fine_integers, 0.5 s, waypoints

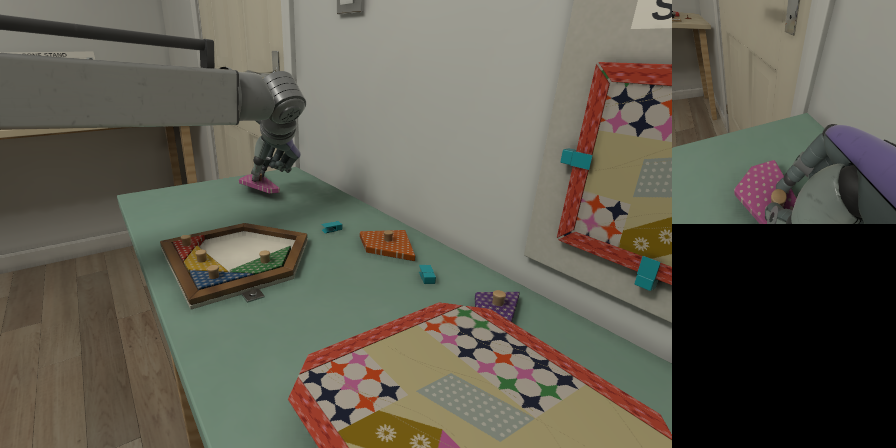R 733 468 43, -41 26 -87, 59 81 -4, 0, tips 15 38 121, 16 64 122, 7 34 78, -8 29 70, -18 31 63. Base. Camera 619 -396 299, 29 87 -40, 95 -32 0
73286,46826,4342,-8336,-25090,-1677,0,1532,3756,12136,1552,6377,12222,691,3372,7750,-845,2928,7019,-1753,3064,6250,0,0,0

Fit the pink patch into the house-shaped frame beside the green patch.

72965,44757,8235,-10998,-24170,-2340,52,1542,4072,12028,1543,6077,12150,689,3330,7704,-798,2915,6793,-1681,3083,6344,4,5,0
